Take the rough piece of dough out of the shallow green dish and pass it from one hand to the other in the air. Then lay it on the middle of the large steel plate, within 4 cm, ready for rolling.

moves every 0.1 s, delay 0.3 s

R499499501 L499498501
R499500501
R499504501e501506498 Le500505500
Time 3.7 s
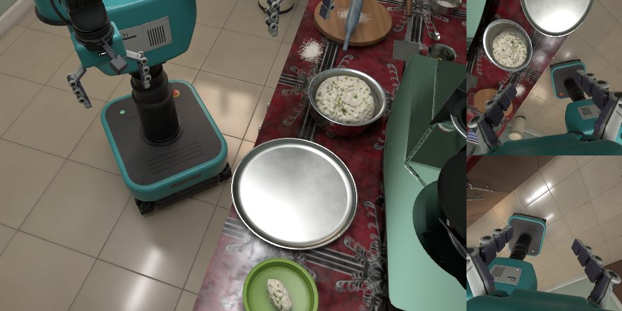C557 R436653388500600500410500456116e391538466 L533631418500600500410500456116e475539502

R500509501e501511498 Le499510501
R500514501e501517499 Le498516502
R500516501e501520499 Le498519503
R499518501e500521499 Le498520503
R499518501e501521499 Le498520502
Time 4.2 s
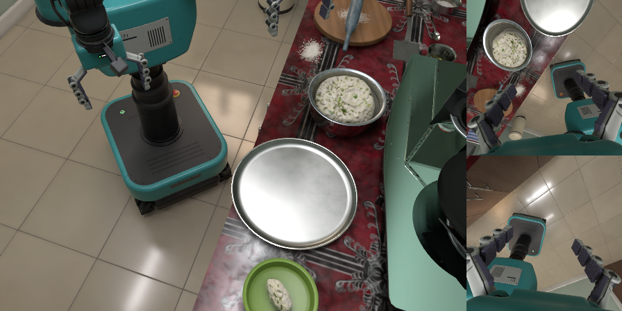C557 R436655388500600500410500456116e391540466 L533631418500600500410500456116e475541503

R499516500e501518498 Le499517501
R499512500e501515498 Le500514500
R499507501e501509498
hold
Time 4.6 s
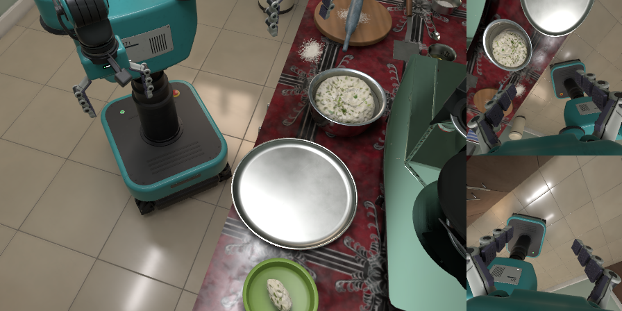C557 R436662388500600500410500456116e391547466 L533631418500600500410500456116e474547504

hold
hold
R500499500
hold
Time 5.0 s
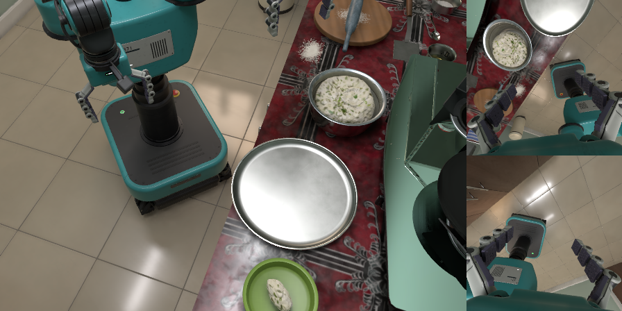C557 R436665388500600500410500456116e391551466 L533630418500600500410500456116e473551505

hold
R508498492498500499500
R517497482495500498497
R529497470493499496500
R536497461491499495489
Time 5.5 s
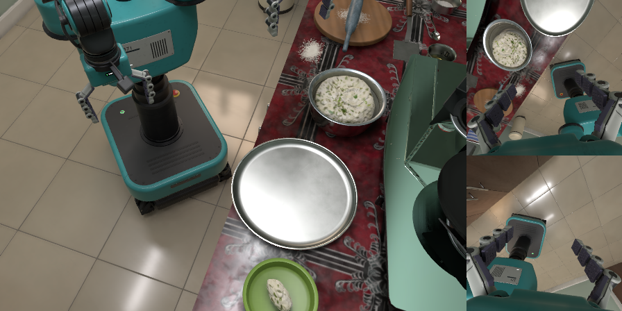C557 R436666388500600500410500456116e391551466 L533631418500600500410500456116e473551505

R541497456490499494500
R542497455489499494493
R543497455488499494500
R543498455488499494494
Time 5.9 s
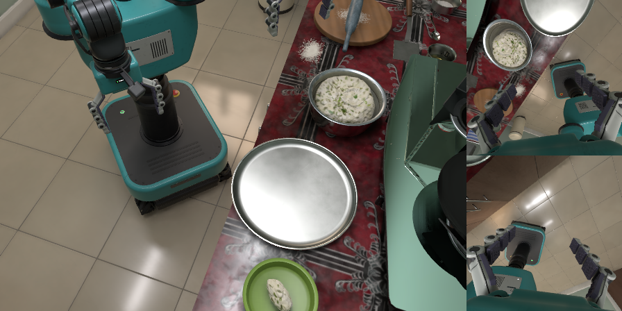C557 R445665379503600493411500455105e395552461 L533631418500600500410500456116e473551505

R543499454488499494500
R542500454489499494493
R542501454489499494500
R542502455488499494493
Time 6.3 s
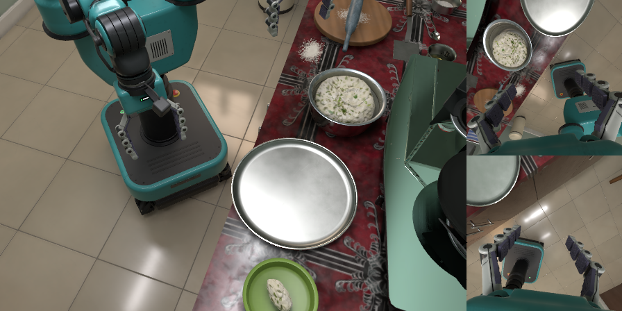C557 R460665362510598480411500454091e402557453 L533631418500600500410500456116e473551505

R542504455488499493500
R542505455488499493493
R542507455489499493500
R542508455489499494493
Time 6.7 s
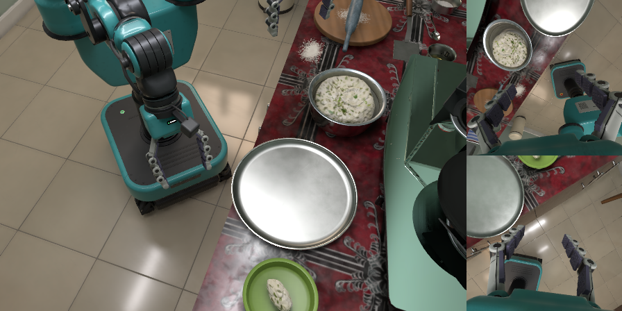C557 R476666346517593468412500453076e410563444 L533631418500600500410500456116e473551505

R541510455489499494500
R540513456488499494500
R540516457488499493500
R539520458488499493500
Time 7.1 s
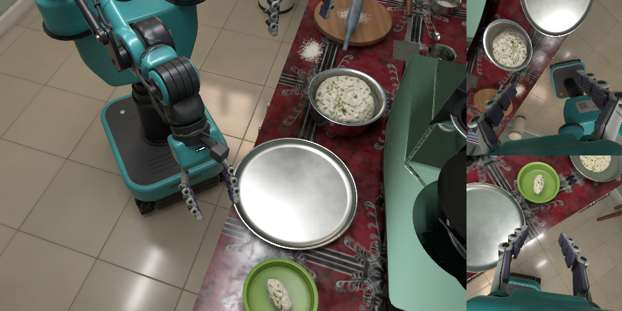C557 R492669329524587456412500452061e418573435 L533631418500600500410500456116e473551505

R537524459489499493500
R534527462489499494500
R527526470491500495500
R519521479493500496500
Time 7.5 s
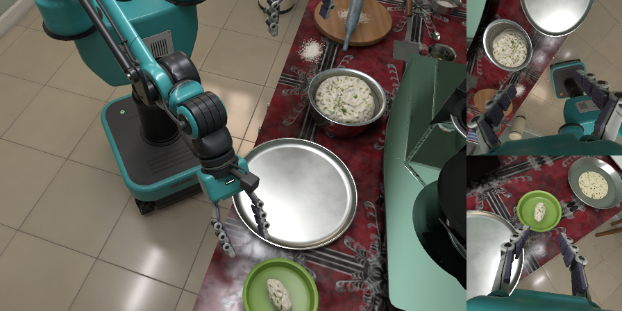C557 R506675313531578446413500451061e426588426 L533631418500600500410500456116e473551505

R509511489496500497500
hold
hold
hold
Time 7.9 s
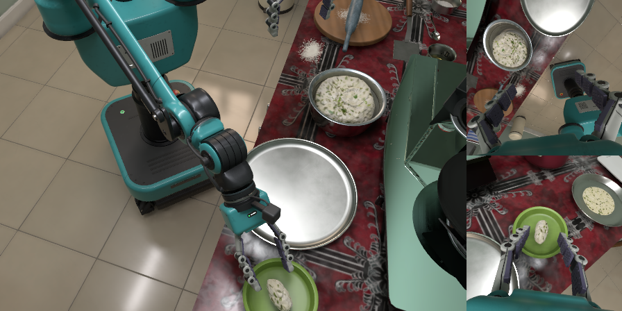C557 R517685301535570438413500451061e432605420 L533631417500600500410500456116e473551505

L499499500
hold
hold
hold
R499497501
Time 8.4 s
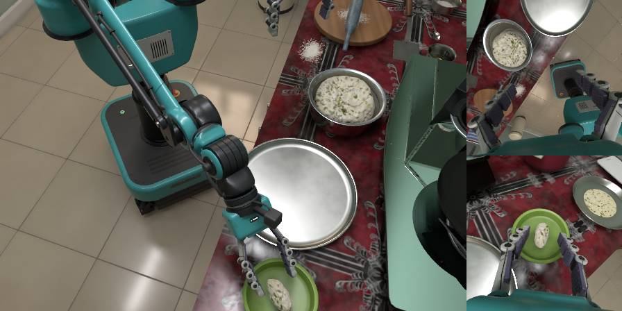C557 R518686300536568437413500450061e433607419 L533631418500600500410500456116e473551505

hold
hold
R499497500
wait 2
R500507499
R502515498
R503522496
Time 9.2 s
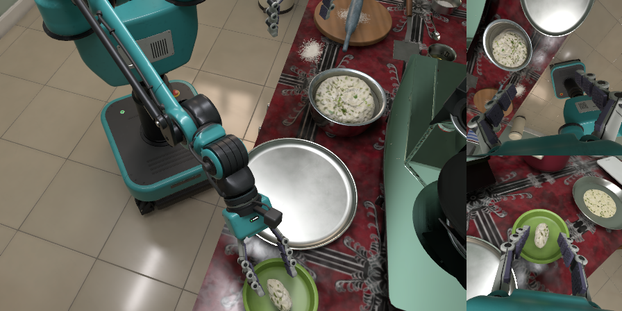C557 R518685300536568437413500450061e433607419 L533631418500600500410500456116e473551505

R504523496
R503518497
R501511499499500500465
R500505500
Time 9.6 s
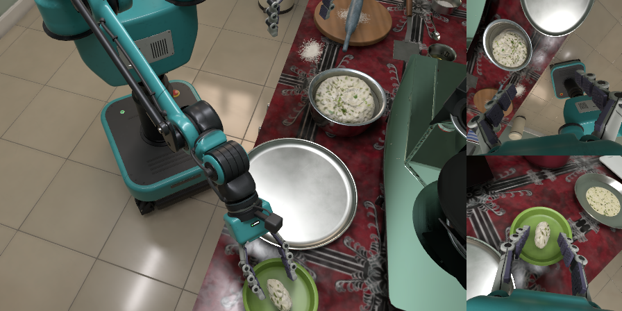C557 R519689300536568437413500450061e433611418 L533631418500600500410500456116e473551505

R500502500
hold
hold
R499498501500500500497
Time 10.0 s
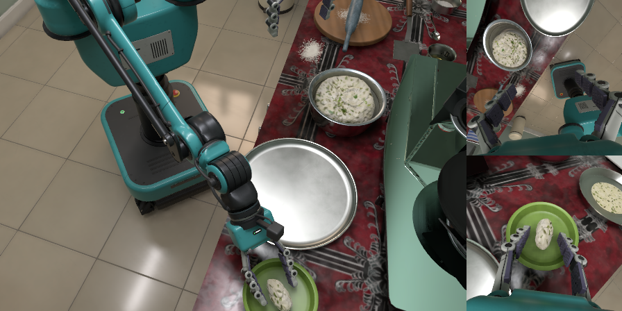C557 R520696298536568436413500450054e434617417 L533631418500600500410500456116e473551505

hold
hold
hold
hold
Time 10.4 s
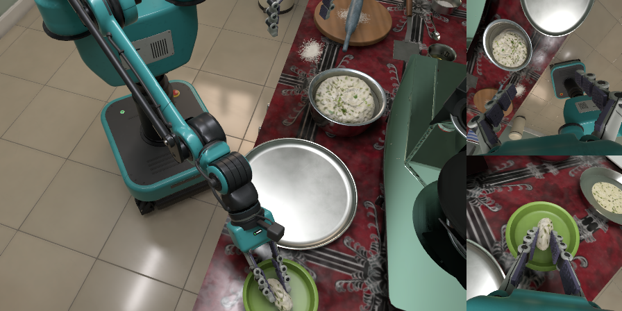C557 R520696298536568436413500450025e435617417 L533631418500600500410500456116e473551505

R499489501 L502501494499505499500
R499479503500499500500 L506505486497511499500
R501470508500493500500 L509508478495517498500
R502468513500487500500 L511510474494520498496
R503469518500481499500 L511510472494522498500
R503473521500478499500 L511511471494522498487
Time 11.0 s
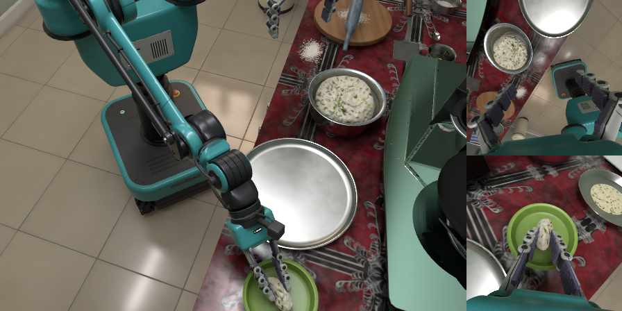C557 R520693299536568436413500450024e434615417 L534632415500600499408500461116e474551504

R504477524500477499500 L511511471494522499500
R505480526500476500500 L510512471493522500491
R506483529500476500500 L510512472493522500500
R506485530500476500500 L510512472493522500491
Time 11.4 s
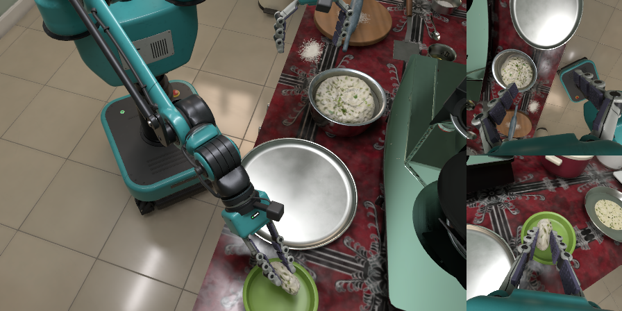C557 R521683304548568445425500434024e430604419 L538636405501600492401500486104e478554498

R506487531500476500500 L510512471493522500500
R506489532500476499500 L509513471494522501491
R506491532501476499500 L508514471494521502500
R506493532501476500500 L508514472494521502492
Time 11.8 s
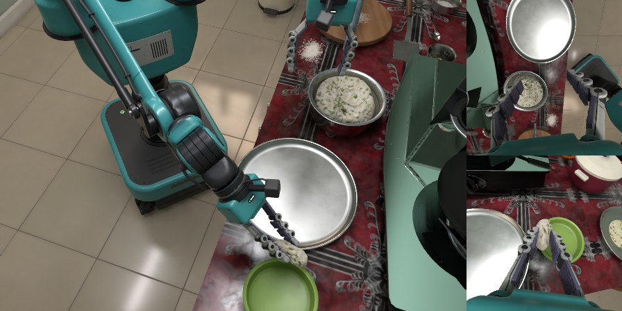C557 R524677314562568461447499415024e427597420 L542641395497599484401500514085e484557491

R505494532500476500500 L507514472494522502500
R505494533500476500500 L507514473494522503491
R505495533500476499500 L506515473494522503500
R505496533501476500500 L505516473494522504500
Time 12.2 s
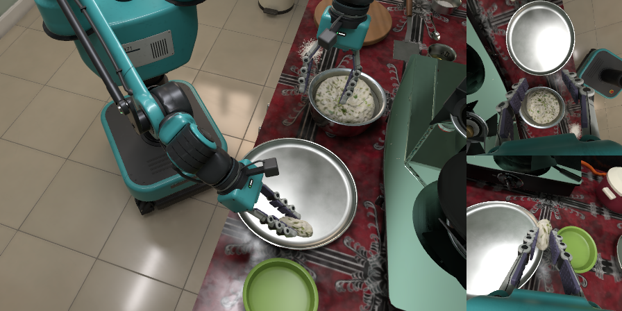C557 R526674325571568481474500403024e425595420 L546647384490597479408500540068e490564483

R505497533501476500500 L503518473495522504497
R505498533501476500500 L501519474495521504500
R505498533500476500500 L497520476496521504500
R505499533500477500500 L494520478496521505500
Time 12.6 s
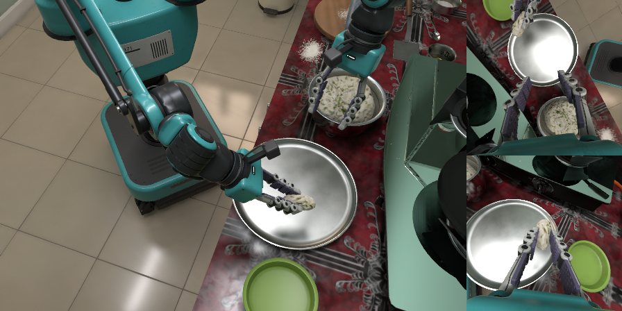C557 R528673337573568502503499400024e425596419 L549653374480595476423500564059e498574474

R504498528500481500500 L492519483497519504500
R503499522501485500500 L491516489497515503500
R500498513 L493509495498509502500
R499498506500496499500
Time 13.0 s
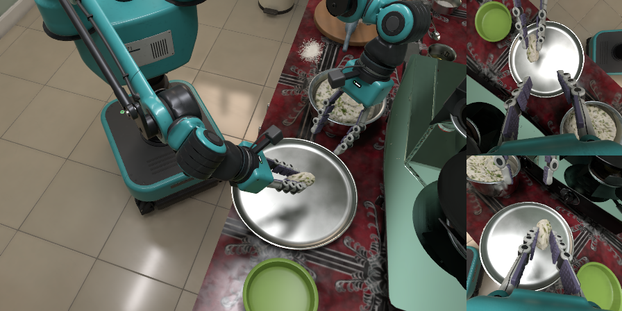C557 R530673348569569523532499405024e427600418 L549660365468592479443500582056e505589464

hold
hold
hold
hold
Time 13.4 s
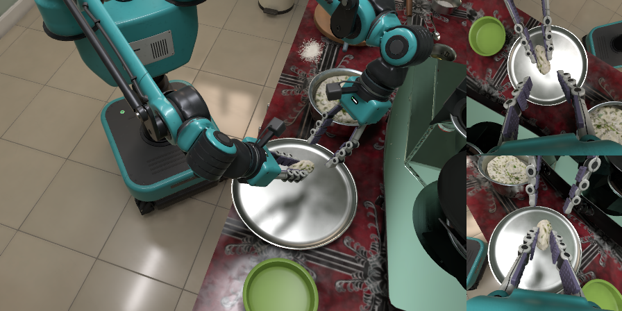C557 R531673354566568532544500410024e429603418 L547665361462591481456500590056e507596460

hold
L498497501
L497496501
hold
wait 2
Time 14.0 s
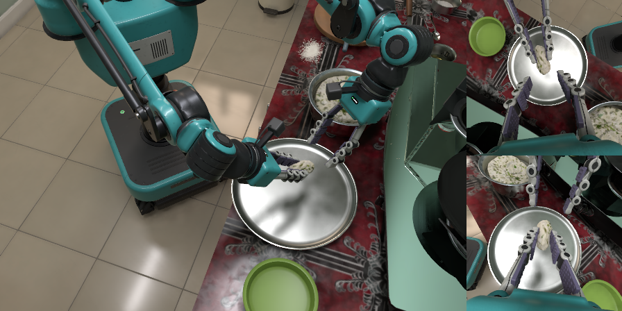C557 R531673354566568532544500410024e429603418 L547665361462591481455500590056e507596460

L494506498
L489515495
L484521493
L484522493
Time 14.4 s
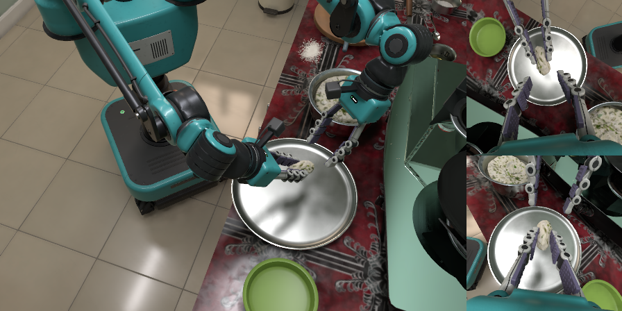C557 R531673354566568532544500410024e429603418 L546665361462591481455500590056e507596460

L487517495
L491511497500500500469
L495505498
L497501499
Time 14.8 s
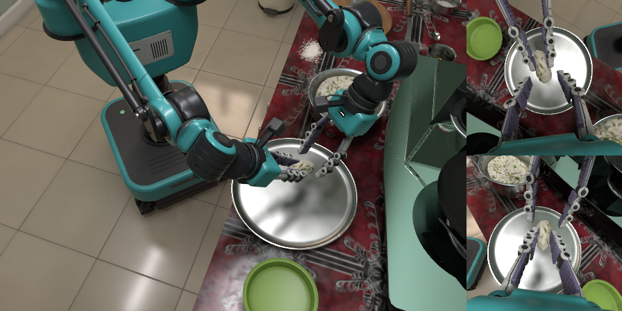C557 R531673354566568532544500410024e429603418 L541672359462591481455500590056e505597459

hold
hold
hold
hold
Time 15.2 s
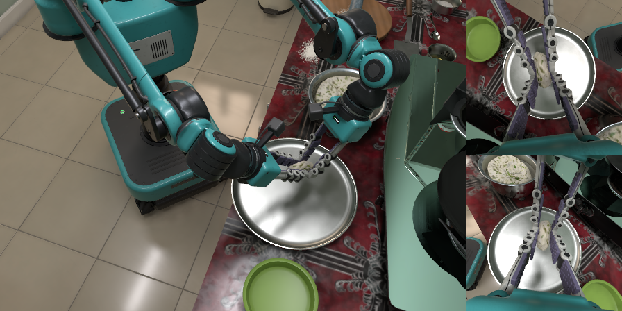C557 R531673354566568532544500410024e429603418 L540675358462591481455500590025e505598458

hold
R498498501500500500531
R498497500
R497496500
R495495499
R486487495
R476479491 L498499501
R463473486 L498500501500497499500
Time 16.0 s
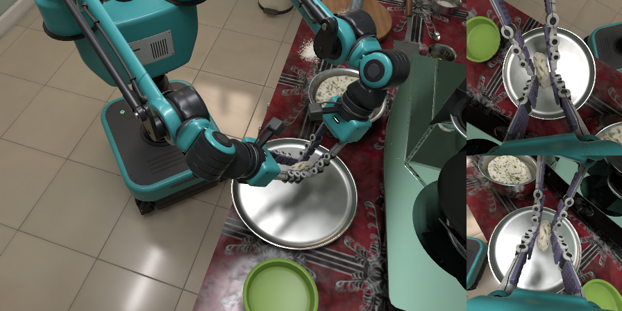C557 R531673354566568532544500410040e429603418 L540675358462591481456500590025e505598458

R453471485 L497503502500493499500
R446474484 L497506503500487499500
R444479485 L497508504501483499500
R451485488 L497510504501480499500
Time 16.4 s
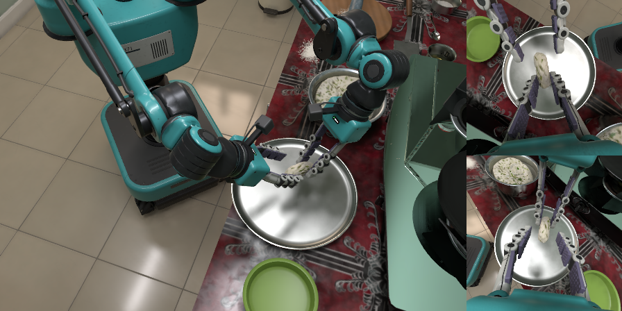C557 R524667351566568532544499410055e425598418 L540675358462591481455500589025e505597458

R462490492 L497510503501480499500
R478495496 L497510504501480499500
L498510504501480499500
L498511504501480499500
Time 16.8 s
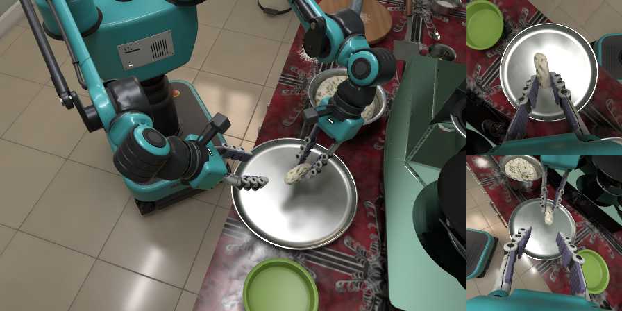C557 R505660345566568532544499410055e415590417 L539679359468591475439500579025e503591461

L498511504501480499500
R500498501 L498509504501482499500
L498506503501486499500
L498502502501492499500
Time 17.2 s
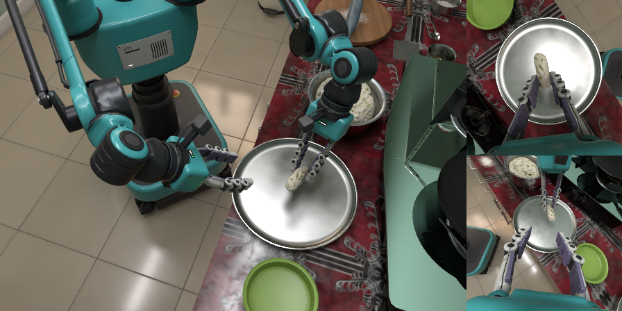C557 R500659344566568532544500410055e413589417 L538683360476592469421500561025e500586463

hold
L499499501
hold
L500498501500500500500
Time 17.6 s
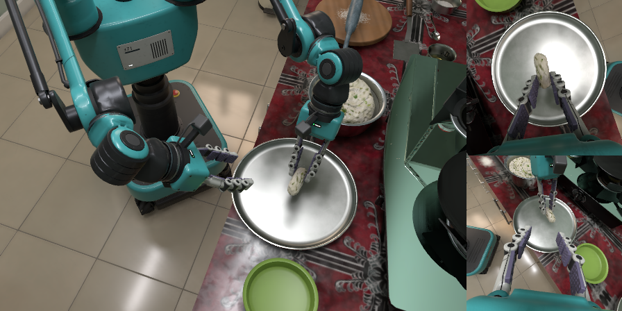C557 R500659344566568532544500410055e413589417 L538686361483592466411500545025e498583464

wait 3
L500498501
hold
hold
L500506501
L499513501
L499518502
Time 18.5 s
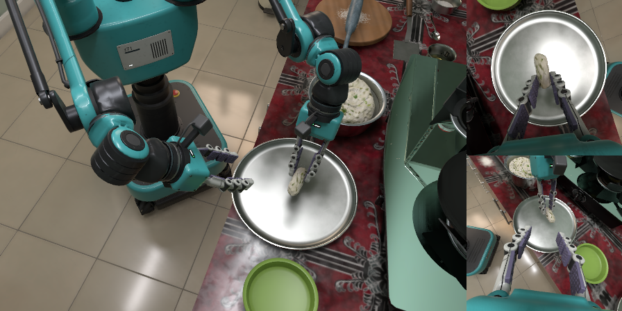C557 R500659344566568532544500410055e413589417 L538687361483593466411500545025e498583464

L499518502
L499514502
L499510501
L499504501
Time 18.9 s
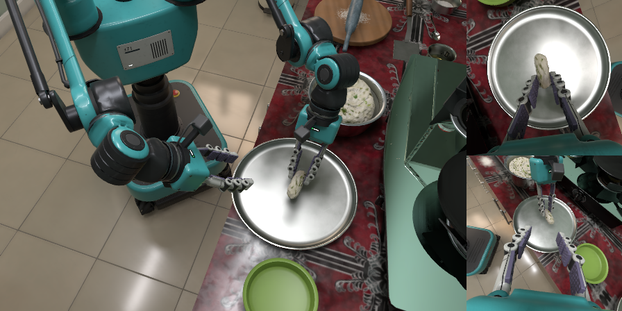C557 R500659344566568532544500410055e413589417 L538691361483593466411500545025e499585463

hold
hold
L500498501500500500535
L500497501
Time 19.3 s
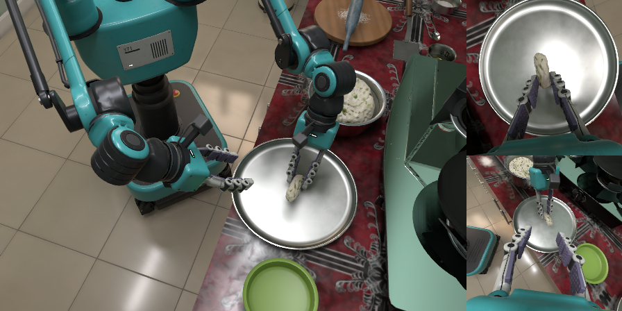C557 R500659344566568532544500410055e413589417 L538696361483593466411500545025e500588461

L500496502
L500493503
L501485506
L503475510
L505463516
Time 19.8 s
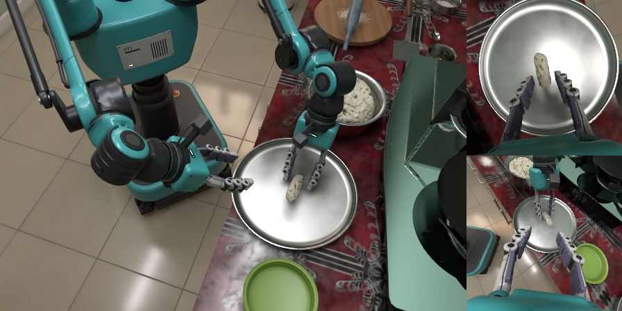C557 R500659344566568532544500410055e413589417 L538695362483593466411500545058e500587461

L505455521
L504451526
L502452529
L500461527
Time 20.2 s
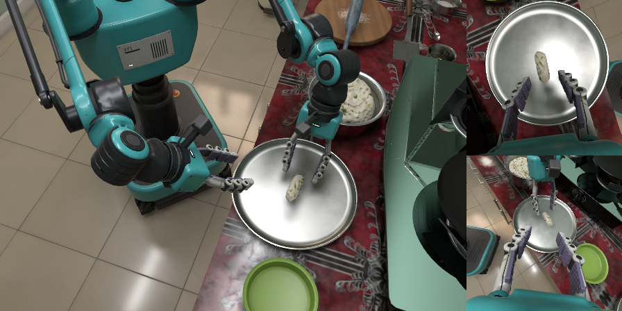C557 R500659344566568532544500410055e413589417 L539690364483593466411500545060e499582465

L499471522
L498483513
hold
hold
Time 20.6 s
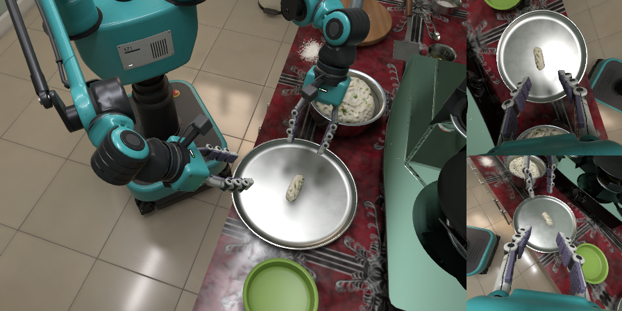C557 R500659344566568532544500410055e413589417 L540672374484593466411500545060e495571475

hold
R499498501
hold
hold
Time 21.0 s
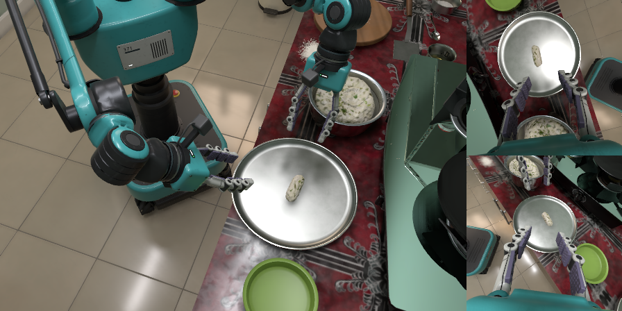C557 R500659344566568532544500410055e413589417 L540668377483593466411500545060e493568478

hold
hold
hold
hold
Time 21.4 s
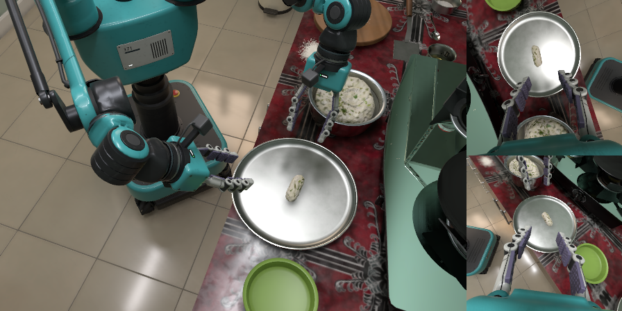C557 R500659344566568532544500410055e413589417 L540668377483593466411500545060e494568478

hold
hold
hold
hold
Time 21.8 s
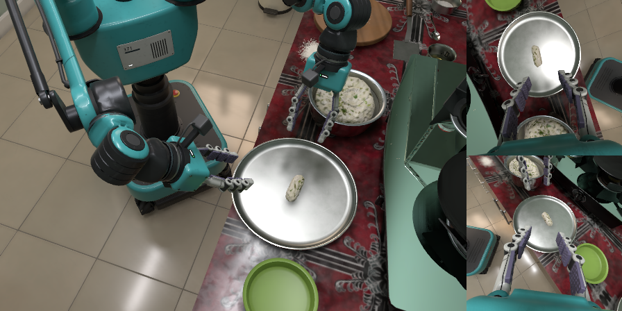C557 R500659344566568532544500410055e413589417 L540668377483593466411500545060e494568478

done
